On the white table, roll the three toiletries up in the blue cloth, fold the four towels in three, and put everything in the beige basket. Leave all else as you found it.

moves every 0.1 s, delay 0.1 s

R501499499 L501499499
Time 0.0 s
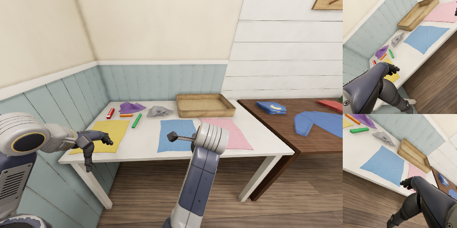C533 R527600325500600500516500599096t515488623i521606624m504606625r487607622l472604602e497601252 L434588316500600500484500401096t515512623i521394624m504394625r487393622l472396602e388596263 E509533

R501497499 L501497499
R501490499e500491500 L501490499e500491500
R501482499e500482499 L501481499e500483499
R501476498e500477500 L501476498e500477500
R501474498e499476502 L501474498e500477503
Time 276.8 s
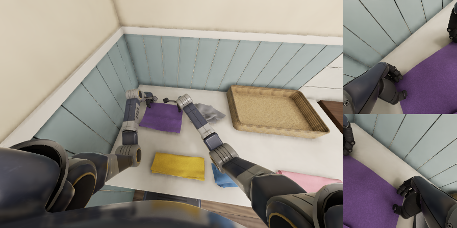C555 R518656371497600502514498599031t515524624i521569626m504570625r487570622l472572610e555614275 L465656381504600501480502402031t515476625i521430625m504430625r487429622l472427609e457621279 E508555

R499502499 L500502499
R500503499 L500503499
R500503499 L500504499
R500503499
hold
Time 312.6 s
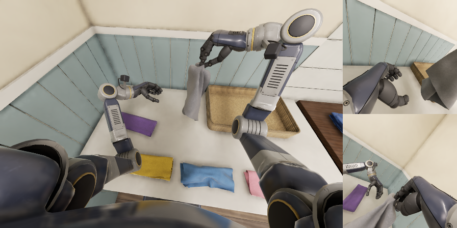C555 R532554346454587518422451537000t517534624i523548625m504547625r488547622l472549609e575589295 L486605354584553486484500401055t515489624i521418625m504419625r488418622l472416609e457623273 E508555

R501500499500494501500 L504500498500500498500
hold
L501499499
hold
hold
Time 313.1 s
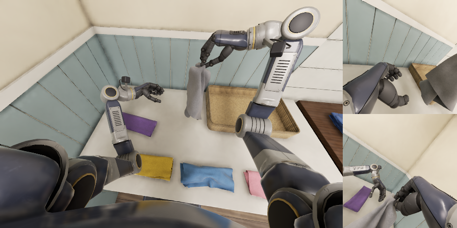C555 R533554346452586514419450531000t517534624i523548625m504547625r488547622l472549609e576588295 L488605353585550486484500401055t515489624i521418625m504419625r488418622l472416609e457623272 E508555

R500499498
hold
hold
hold
hold
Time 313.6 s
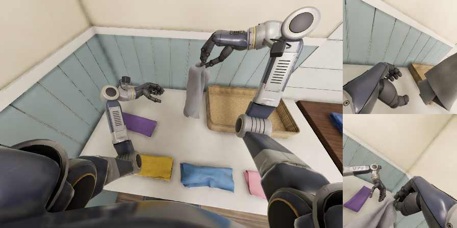C555 R533554346452587514419450532000t517534624i523548625m504547625r488547622l472549609e576588295 L488605353585550486484500401055t515489624i521418625m504419625r488418622l472416609e457623272 E508555

hold
R500499499501500499500
hold
R499499498500500500500
hold
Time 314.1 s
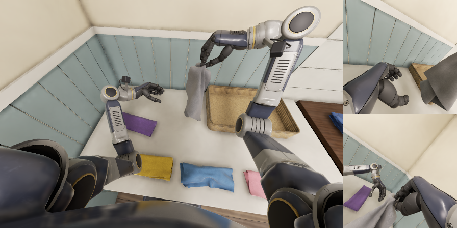C555 R533554346453587515419450531000t517534624i523548625m504547625r488547622l472549609e576588295 L488605353585550486484500401055t515489624i521418625m504419625r488418622l472416609e457623272 E508555

hold
hold
hold
hold
hold
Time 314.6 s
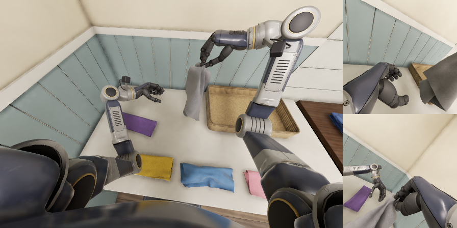C555 R533554346452587515419450531000t517534624i523548625m504547625r488547622l472549609e576588295 L488605353585550486484500401055t515489624i521418625m504419625r488418622l472416609e457623272 E508555

hold
hold
hold
hold
hold
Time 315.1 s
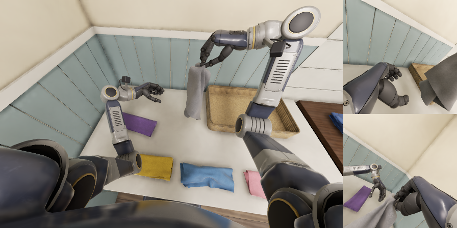C555 R533554346452587515419450531000t517534624i523548625m504547625r488547622l472549609e576588295 L488605353585550486484500401055t515489624i521418625m504419625r488418622l472416609e457623272 E508555

hold
hold
hold
hold
hold
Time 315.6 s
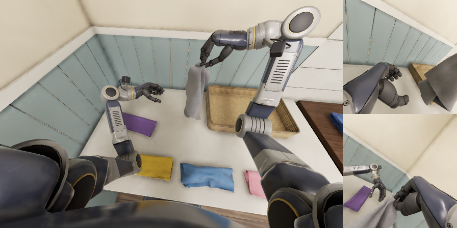C555 R533554346452587515419450531000t517534624i523548625m504547625r488547622l472549609e576588295 L488605353585550486484500401055t515489624i521418625m504419625r488418622l472416609e457623272 E508555

hold
hold
hold
hold
hold
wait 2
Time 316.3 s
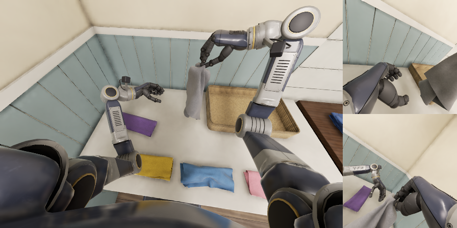C555 R533554346452587515419450531000t517534624i523548625m504547625r488547622l472549609e576588295 L488605353585550486484500401055t515489624i521418625m504419625r488418622l472416609e457623272 E508555

hold
hold
hold
hold
hold
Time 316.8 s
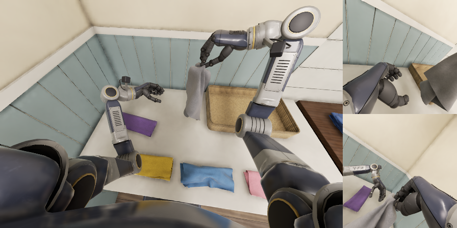C555 R533554346452587515419450531000t517534624i523548625m504547625r488547622l472549609e576588295 L488605353585550486484500401055t515489624i521418625m504419625r488418622l472416609e457623272 E508555

hold
hold
hold
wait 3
R500500499500498500500e505498500 L503497499500501499500
R500500499500495500500e508496500 L507494499500502499500
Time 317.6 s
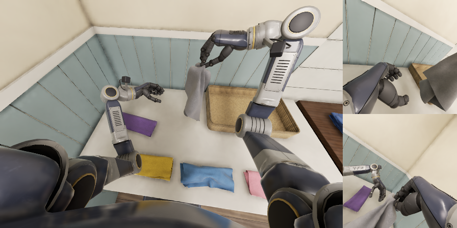C555 R533554346452587515419450531000t517534624i523548625m504547625r488547622l472549609e576588295 L488605353585550486484500401055t515489624i521418625m504419625r488418622l472416609e457623272 E508555

R501499499500493500500e507494501 L511491499500504499500
R501499498500492500500 L513489499500505499500
R500499498500492500500e505492502 L513488499500505500500
R499499498500492500500 L513489498500504500500
R499499498500492500500e506491502 L513489498500504499500
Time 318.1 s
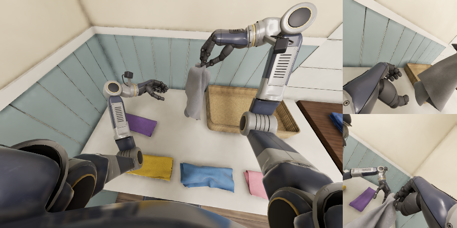C555 R533554345451587508415450519000t517534624i523548625m504547624r488547622l472549609e579584296 L494600353585549479476500403055t515489624i521418625m504419625r488418622l472416609e459621277 E508555

R499499498501492500500 L513489499500505499500
R501499499501492500500e505491502 L513489499500505499500
R500500499500492500500 L514489499500504499500
R500499499500492500500e504489503 L514488499500504499500
R499499498500492500500 L513489499500505499500
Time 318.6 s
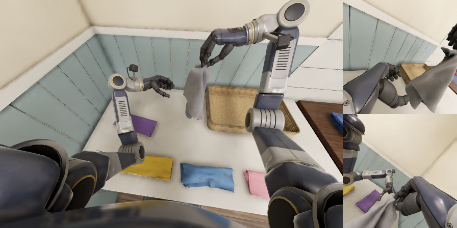C555 R533554345450587501413450507000t517534624i523548625m504547624r488547622l472549609e581580297 L501595353584548473469500405055t515489624i521418625m504419625r488418622l472416609e460619282 E508555

R499499498500493500500e503490503 L511490498500504499500
R498500498500493500500 L510491498500504500500
R500499499500495500500e504490502 L508492499500503500500
R500499499500496500500e505492500 L506494499500502499500
R500499498
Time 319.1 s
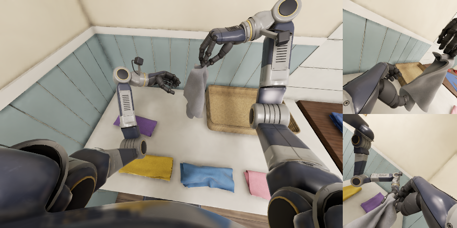C555 R533554345451587494413450495000t516534624i523548625m504547624r488547622l472549609e584574298 L508589352581547466461500408055t515489624i521418625m504419625r488418622l472416609e462616287 E508555

L501499499
hold
hold
hold
hold
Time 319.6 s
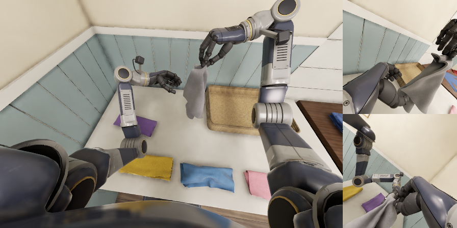C555 R532554345451587494413450494000t516534624i523548625m504547624r488547622l472549609e584574298 L508589352582546465461500408055t515489624i521418625m504419625r488418622l472416609e462616287 E508555

hold
hold
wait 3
R499500498
hold
hold
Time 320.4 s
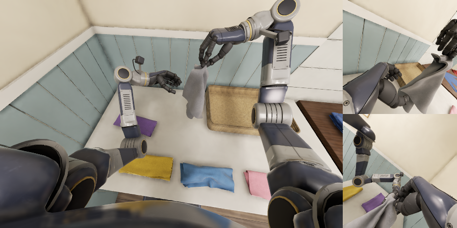C555 R532554344451587494413450494000t516534624i523548625m504547624r488547622l472549609e584574298 L508589352582546465461500408055t515489624i521418625m504419625r488418622l472416609e462616287 E508555

hold
hold
hold
hold
L503502497t500494500i500505500m500505500r500505500l500505500
L507505495i500510500m500510500l500510500
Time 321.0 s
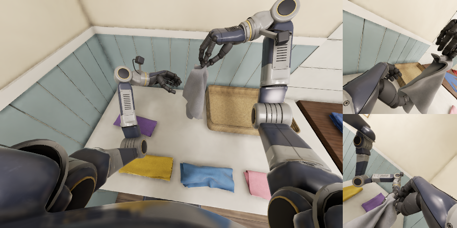C555 R532554344451587494413450494000t516534624i523548625m504547624r488547622l472549609e584574298 L508589352582546465461500408055t515488624i521418625m504419625r488418622l472416609e462616287 E508555

L511508493t500494500i500505500m500505500r500505500l500505500
L513510492t500496500i500505500m500505500r500505500l500505500
L514511492t500497500i500503500r500505500
L513510493500500501500t500497500
L512510493t500499500i500501500
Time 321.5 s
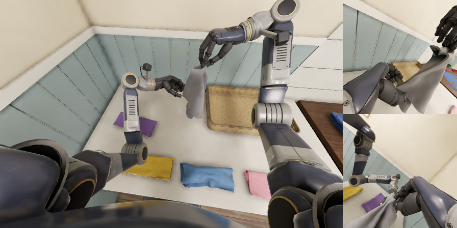C555 R532554344451587494413450494000t516534624i523548625m504547624r488547622l472549609e584574298 L516595348581547465461500408037t515480624i521428625m504428625r488427622l472426609e463619280 E508555

L511509494t500494499i500503499m500502499
L509507494t500499500i500501500m500501500
L506504495t500494500i500503500m500502500
Lt500501501i500499501m500499501
Lm500499500
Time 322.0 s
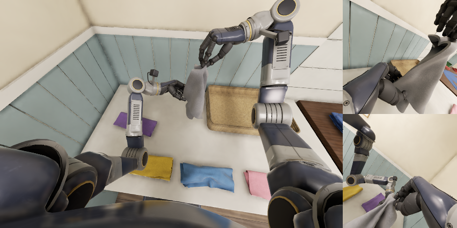C555 R532554345451587494413450494000t516534624i523548625m504547624r488547622l472549609e584574298 L520598346581547465461500408033t515477625i521430626m504429625r488428622l472426609e463621277 E508555

Li500498500
Lt500501500
hold
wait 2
Lt500495500i500504500m500504500r500505500l500504500
L500500500t500494500i500505500m500505500l500505500
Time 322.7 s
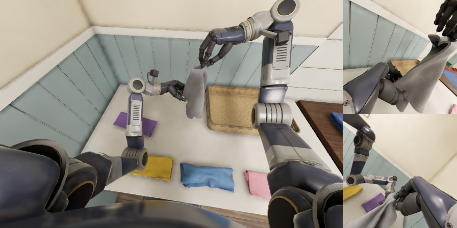C555 R532554344451587494413450494000t516534624i523548625m504547624r488547622l472549609e584574298 L520598346581547465461500408034t515478625i521429625m504429625r488428622l472426609e464621277 E508555

Li500505500m500505500r500506500l500505500
L500499499t500495500i500505500m500505500r500506500l500505500
Lt500495500i500505500m500505500r500506500l500505500
Li500505500m500505500r500506500l500505500
Lt500495500i500505500m500505500r500506500l500505500
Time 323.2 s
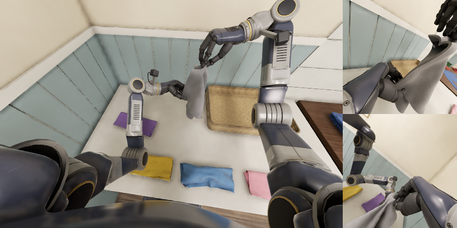C555 R532554344451587494413450494000t516534624i523548625m504547624r488547622l472549609e584574298 L520598347581547465461500408019t515470625i521437625m504437625r488437622l472434609e464621277 E508555

Lt500495500i500505500m500505500r500506500l500505500
Lt500495500i500506500m500505500r500506500l500506500
Lt500495500i500506500m500505500r500506500l500506500
Lt500495500i500506500m500505500r500506499l500506500
Lt500495500i500506500m500505500r500506499l500506500
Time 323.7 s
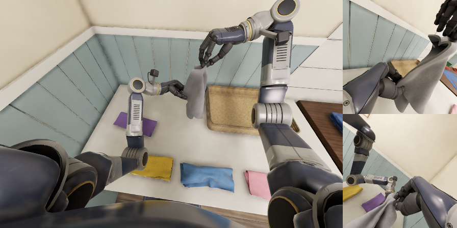C555 R532554344451587494413450494000t516534624i523548625m504547624r488547622l472549609e584574298 L520598347581547465461500408002t515462625i521445626m504445625r488447622l472444609e464621277 E508555

Lt500493500i500507499m500505500r500505500l500506500
Lt500491499i499507498m500506500l500505500
Lt500493498m500502499
Lt500487495i499510496m500505497
Lt501481493i499512495m501506496
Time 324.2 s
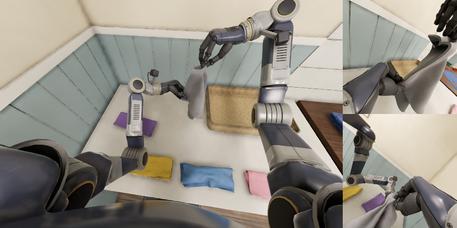C555 R532554344451587494413450494000t516534624i523548625m504547624r488547622l472549609e584574298 L520598347581547465461500408000t515463627i521447626m504448627r488453622l472451610e464621277 E508555

Lt501478493i498513495
Lt501479493m501506497
hold
hold
hold
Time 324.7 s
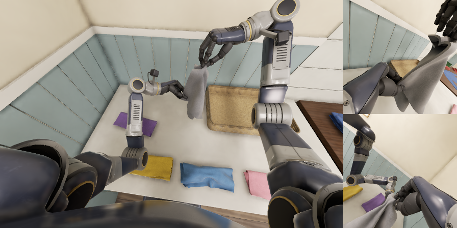C555 R532554344451587494413450494000t516534624i523548625m504547624r488547622l472549609e584574298 L520598347581547465461500408000t515462626i521447626m504448626r488453622l472451610e464621277 E508555

hold
hold
hold
hold
hold
